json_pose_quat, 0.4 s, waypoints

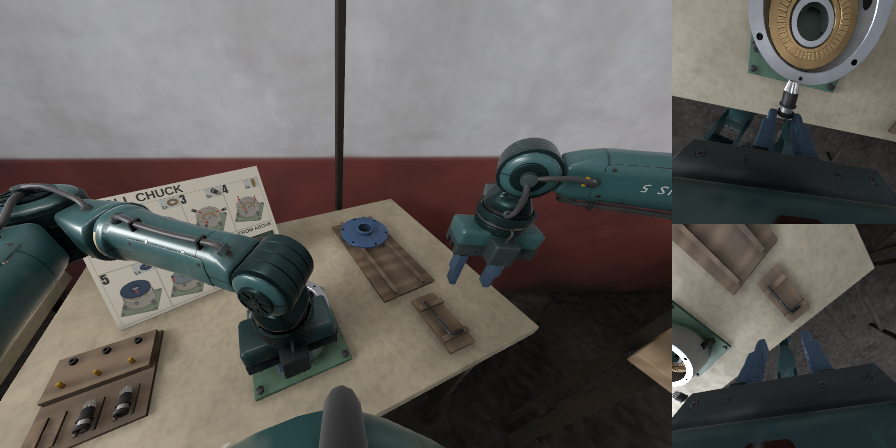R 391 -232 202, 0 0 -100, -10 -100 0, 46. L 265 66 143, 1 1 -100, 39 -92 0, 21. Base. Camera 116 2 524, 80 2 -60, 2 -100 0
{"right": {"position": [0.391, -0.232, 0.202], "rotation": [0.002, 0.999, -0.048, 0.002], "gripper": 0.046}, "left": {"position": [0.265, 0.066, 0.143], "rotation": [0.003, -0.980, -0.200, -0.004], "gripper": 0.021}, "base": [0.000, 0.000, 0.000]}

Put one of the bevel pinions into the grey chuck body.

{"right": {"position": [0.391, -0.232, 0.201], "rotation": [0.001, 0.999, -0.046, 0.000]}, "left": {"position": [0.260, 0.051, 0.098], "rotation": [0.001, -0.981, -0.196, 0.002], "gripper": 0.000}}
